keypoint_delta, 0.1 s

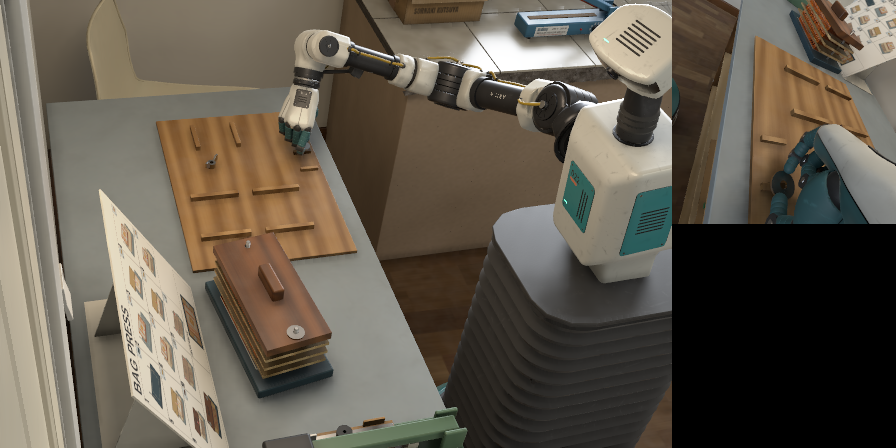R 70 1228 1606, 1 100 1, -19 1 -98, 13, tips 17 27 107, 18 65 108, 7 44 65, -10 42 58, -21 40 53. Base. Camera 1251, 8 67 74, 99 -12 0

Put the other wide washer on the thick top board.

R499483500498500488503500513t500502498i501495498m500501500r500500500l500501499 B500500500
